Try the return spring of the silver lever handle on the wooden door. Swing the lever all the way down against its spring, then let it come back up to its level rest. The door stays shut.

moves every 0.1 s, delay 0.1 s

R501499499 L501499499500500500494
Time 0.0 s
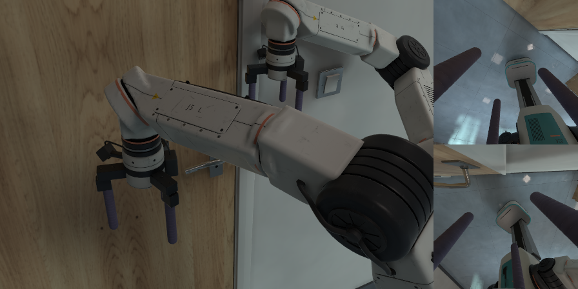C533 R539648511500600500532500595116e623625539 L471650413500600500532500595116e546582348

L501500503502500502500
L502501509505500505482
L504502518508500507500
L505503526510500510482
L505505534512500512500
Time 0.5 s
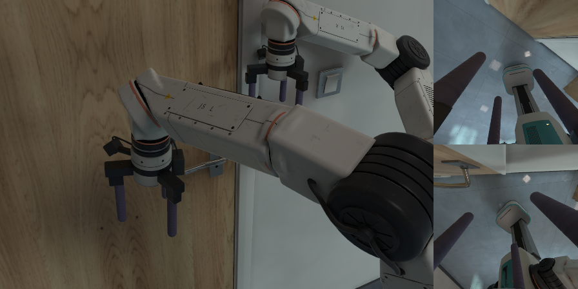C533 R539648511500600500532500595116e623625539 L472651421490599510532494594083e550580347

L506505540513500513481
L507505542513500513500
L507506542513500513482
L507506542514500514500
L507505542514500514482e513497514
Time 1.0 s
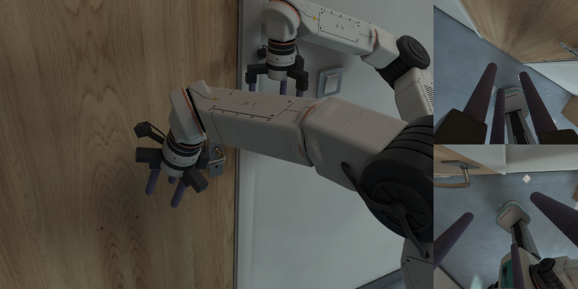C533 R539648512500600500532500595116e623625539 L474655445466588533536480591048e559576351

L507505542514501513500e513498519
L507506542514501513500e518499527
L505504530510500510500e512501521
L503501512505500505500e499502506
R500498497 Le491502495
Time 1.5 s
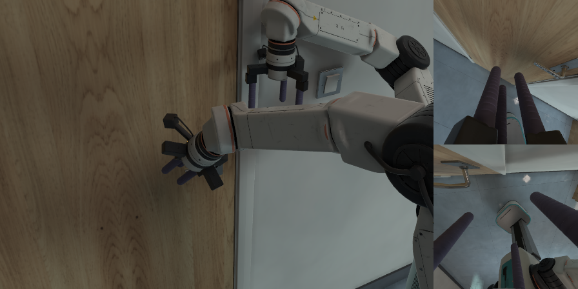C533 R539648512500600500532500595116e623625539 L477658463451573548541471587032e566576360

Le487502493
Le487503493
Le487503494
Le486504494
Le485504493
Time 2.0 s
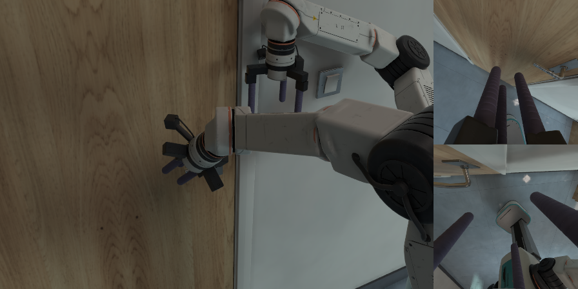C533 R538648511500600500532500595116e623625539 L477658463451572548541470586032e560577355

Le485504492
Le484505492
Le484506493
R501499499 L501499499e484506493
Le483507492
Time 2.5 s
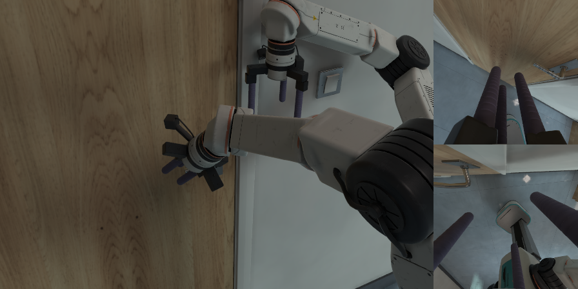C533 R538648511500600500532500595116e623625539 L477658463451572548541470586032e552579350

Le482508492
Le481509492
Le480510492
Le480511492
Le480512492
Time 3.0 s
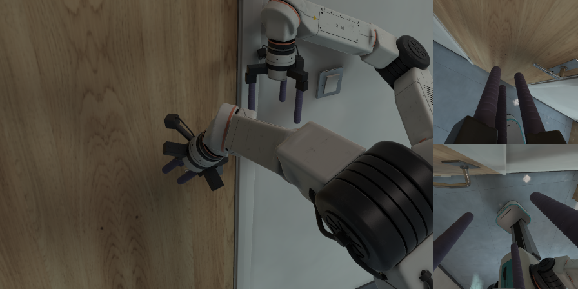C533 R538648511500600500532500595116e623625539 L477658463451572548541470586032e543583344

Le480512492
Le480513493
Le479515493
Le479516493
Le480516494
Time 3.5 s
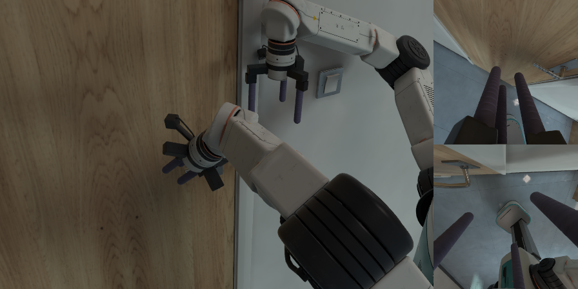C533 R538648511500600500532500595116e623625539 L477658463451572548541470586032e533590338

Le480517495
Le480518495
Le480519496
Le481520497
Le482521498
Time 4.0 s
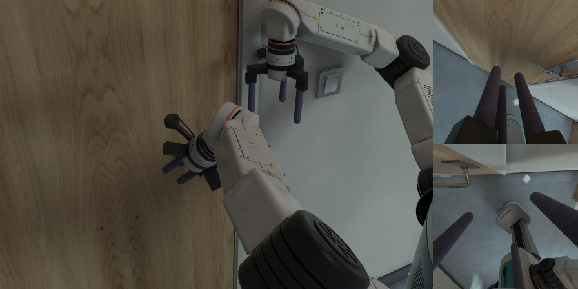C533 R538648511500600500532500595116e623625539 L477658463451572548541470586032e523600335

Le482521498
Le483521499
L501500499e484522500
Le484523501
Le484523501
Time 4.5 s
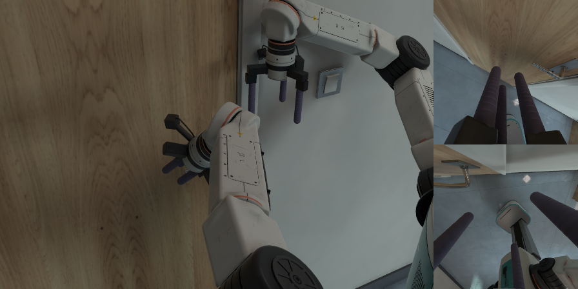C533 R538648511500600500532500595116e623625539 L477658463451572548541470586032e514611334

L500499499501500500482e486522502
L503502513505500504500e489517509
L505505531510500510500e493511520
L507508541512500513500e494510527
L508509542513500514500e494512530
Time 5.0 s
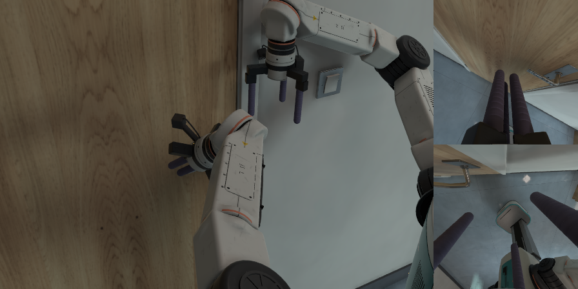C533 R539648511500600500532500595116e623625539 L478660475443560556545466583014e509619341

L508509540514500514500e494516531
L507510538514500513500e493522533
L506511536514501513500
L505511533514501514500
L504512528514500514500
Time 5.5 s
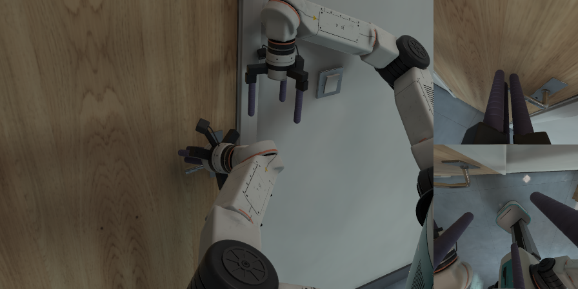C533 R538648511500600500532500595116e623625539 L481666496431529567554459573014e505631358

L504512524513500513500
L503512518511501511500
L502511512509501509500
L501509508507500507500
L500508505505500504500
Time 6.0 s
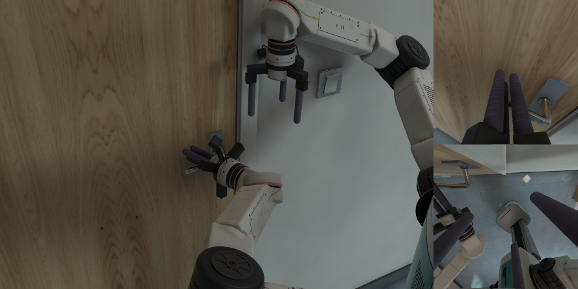C533 R538648511500600500532500595116e623625539 L481673506428503570562457565014e504646369

L501505502502500502500
L500501499
hold
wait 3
L501498497
hold
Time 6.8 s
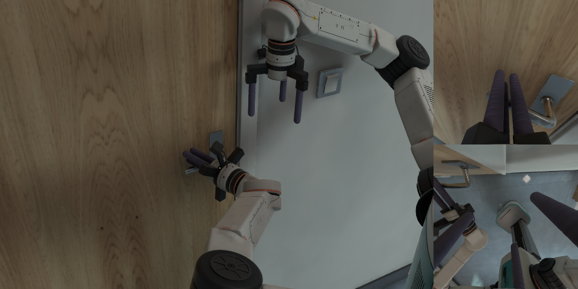C533 R538648511500600500532500595116e623625539 L481675507428500570563457565014e504648370

hold
hold
L500503499
L500508499
L499511498
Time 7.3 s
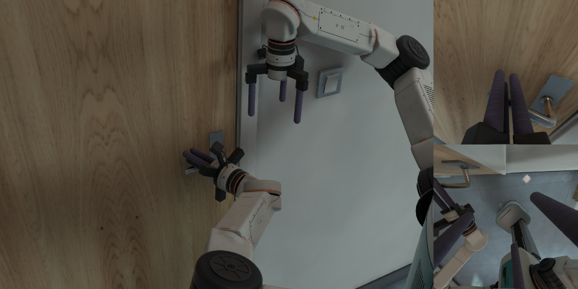C533 R539648511500600500532500595116e623625539 L481676506428500570563457565014e504649370

L498513497
L498516497
L499517498
L501517499
L502516499
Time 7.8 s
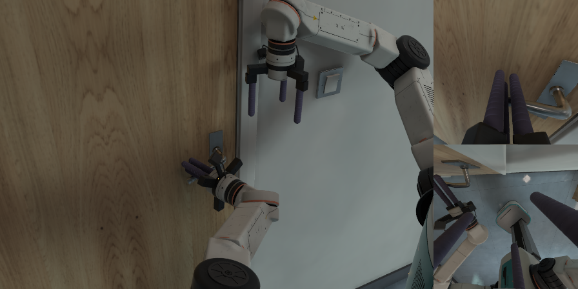C533 R538648511500600500532500595116e623625539 L480684506428500570563457565013e503654371

L502514500
L503511501
L503509501
L504508500
L504507500
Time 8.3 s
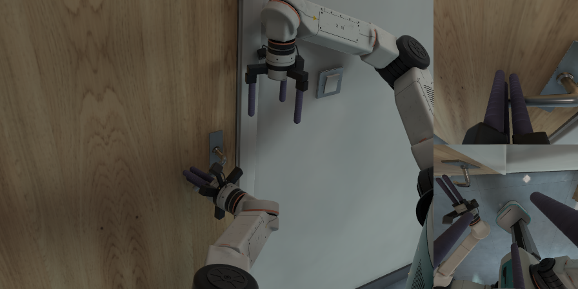C533 R538648511500600500532500595116e623625539 L481690506428500570563457565013e503657372

L504506501
L504505501500501500500
hold
hold
L502499500
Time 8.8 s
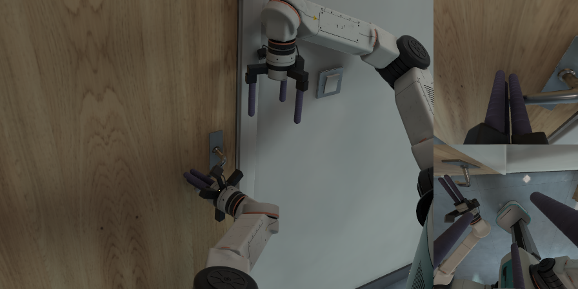C533 R539648511500600500532500595116e623625539 L481691506428499570563456564011e503658372

L500493500
L499485499
L500480499
L501479499
L503479500
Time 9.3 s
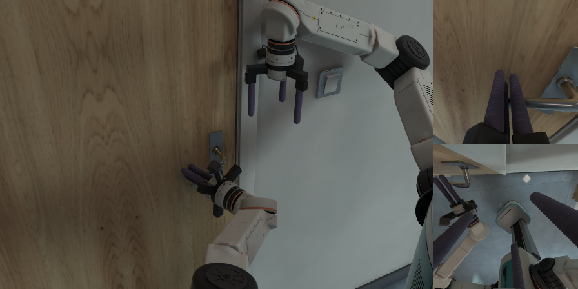C533 R538648511500600500532500595116e623625539 L480685506429500570563457564013e503653370

L504482500
L505485500
L505487500
L504489500
L504488498
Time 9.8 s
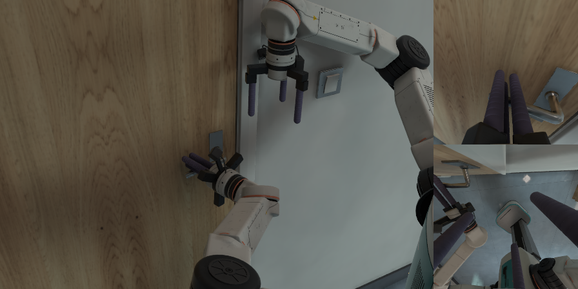C533 R539648511500600500532500595116e623625539 L481677507429500570563457564013e503649370

L505487495
L511486487
L519487479
L527489471
L533492465500500500540
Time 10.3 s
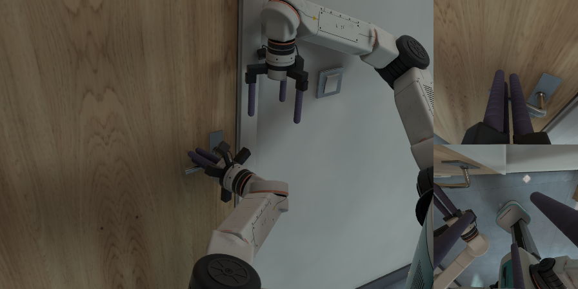C533 R538648511500600500532500595116e623625539 L488671500429500570563457564014e502646364

L535494463500499500540
L533495466501499500540
L526498474501500501540
L518499482500499501540
L509499491500499500540
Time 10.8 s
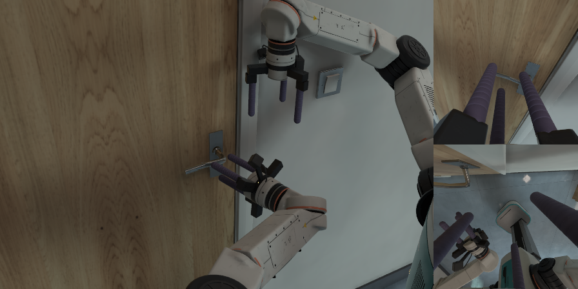C533 R539648511500600500532500595116e623625539 L504669483429500571564457564056e500648356

L503499497500500500540
L500499498500500500525
hold
hold
hold
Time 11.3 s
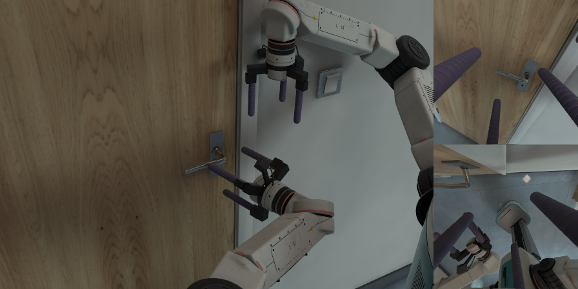C533 R538648511500600500532500595116e623625539 L506669482429500570563457564116e500648356

hold
hold
hold
hold
hold
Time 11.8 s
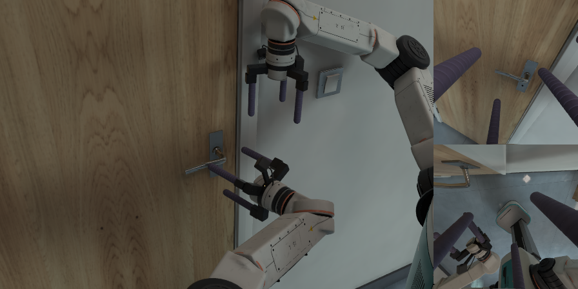C533 R538648511500600500532500595116e623625539 L506669482429500570563457564116e500648356

hold
hold
hold
hold
hold
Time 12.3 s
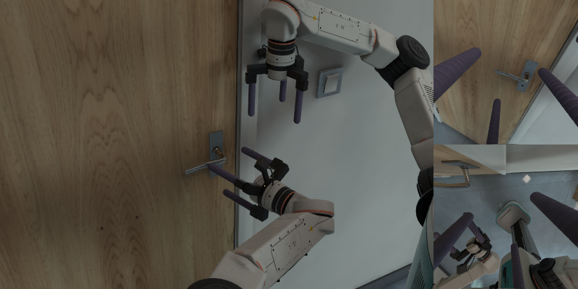C533 R538648511500600500532500595116e623625539 L506669482429500570563457564116e500648356

done
